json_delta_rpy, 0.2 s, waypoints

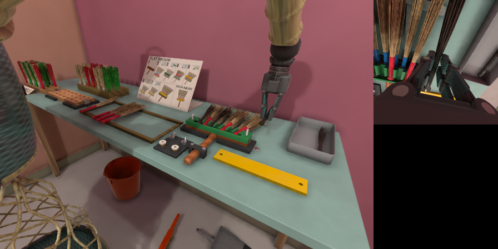R 828 -492 104, 0 1 -100, 15 -99 -1, 16. Base. Camera 175 -690 355, 65 62 -45, 70 -72 2

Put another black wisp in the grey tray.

{"arm": {"position": {"x": 24.0, "y": -50.6, "z": -2.1}, "rotation": {"roll": -0.3, "pitch": -0.3, "yaw": -1.1}, "grip": 0.12}}
